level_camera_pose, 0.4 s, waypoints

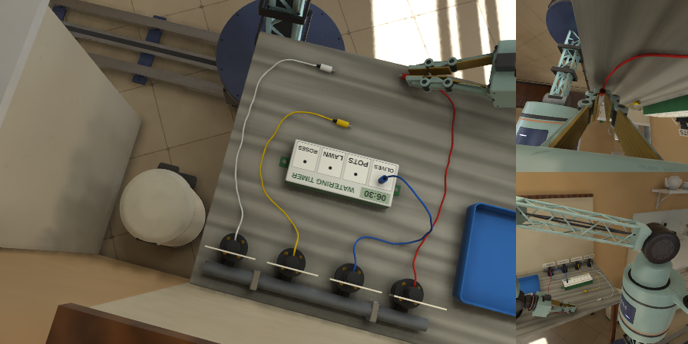R 371 995 432, -81 55 22, -27 0 -96, 13. Base. Camera 1036, 0 98 20, 100 0 0
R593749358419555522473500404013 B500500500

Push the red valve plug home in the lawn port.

R582739342453584526457504410000
